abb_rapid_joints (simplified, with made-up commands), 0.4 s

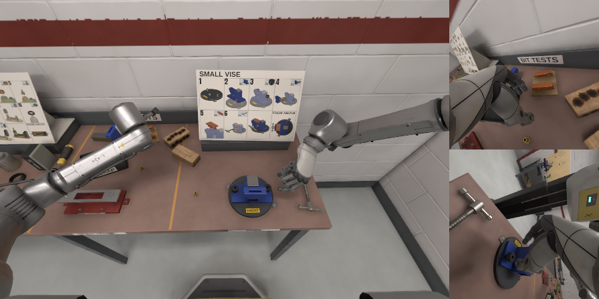R joints 80 64 -121 96 -25 60 1, 463 -200 98, 8 55 -83, -98 20 4, 23, tips 14 23 134, 17 79 135, 7 47 80, -11 43 71. L joints 34 48 -44 108 18 -96 100, 660 341 106, 11 -5 -99, -64 -77 -3, 54, tips 13 -16 134, 24 -86 136, 6 -86 135, -11 -86 131. Torso joints 728. Base. Camera 133 -1 660, 64 -1 -76, -1 -100 0
T_ROB_R: MoveAbsJ [80.5,64.0,-121.0,95.9,-24.9,59.9,1.4], v10, fine, tool0;
T_ROB_R: g_MoveTo 23.2;
T_ROB_R: Set_thumb [14.1,23.2,133.8];
T_ROB_R: Set_index [16.5,78.7,135.3];
T_ROB_R: Set_middle [6.5,46.6,80.0];
T_ROB_R: Set_ring [-10.8,43.4,71.1];
T_ROB_L: MoveAbsJ [33.6,47.8,-43.5,107.5,18.0,-96.3,99.8], v10, fine, tool0;
T_ROB_L: g_MoveTo 53.6;
T_ROB_L: Set_thumb [12.9,-16.0,133.8];
T_ROB_L: Set_index [24.4,-85.7,135.5];
T_ROB_L: Set_middle [6.4,-85.9,135.4];
T_ROB_L: Set_ring [-11.4,-86.3,131.3];
Set_torso [728.4];
Set_base [0.0,0.0,0.0];

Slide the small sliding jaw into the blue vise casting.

T_ROB_R: MoveAbsJ [80.4,64.0,-121.0,95.8,-24.9,59.8,1.4], v10, fine, tool0;
T_ROB_R: g_MoveTo 22.9;
T_ROB_R: Set_thumb [14.0,23.4,133.8];
T_ROB_R: Set_index [16.5,78.0,135.3];
T_ROB_R: Set_middle [6.5,46.7,80.3];
T_ROB_R: Set_ring [-10.7,43.4,71.2];
T_ROB_L: MoveAbsJ [37.8,46.4,-43.4,90.7,13.1,-96.3,105.8], v300, fine, tool0;
T_ROB_L: Set_thumb [12.7,-16.5,133.9];
T_ROB_L: Set_index [24.6,-85.4,135.5];
T_ROB_L: Set_middle [6.3,-85.5,135.8];
T_ROB_L: Set_ring [-11.4,-86.0,131.3];
Set_torso [729.3];
Set_base [0.0,0.2,0.0];
